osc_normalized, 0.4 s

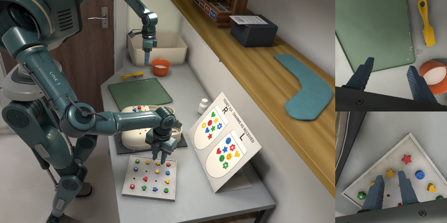R 488 -223 48, 0 0 -100, 86 -50 0, 26. L 389 336 181, 0 1 -100, 0 100 1, 60. Base. Camera 453 -982 868, 5 79 -61, 99 2 10

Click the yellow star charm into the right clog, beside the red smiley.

[-0.001, 0.003, -0.104, -0.010, 0.008, -0.003, 0.53, 0.000, 0.000, 0.000, 0.000, 0.000, 0.000, -0.09, 0.000, 0.000, 0.000]
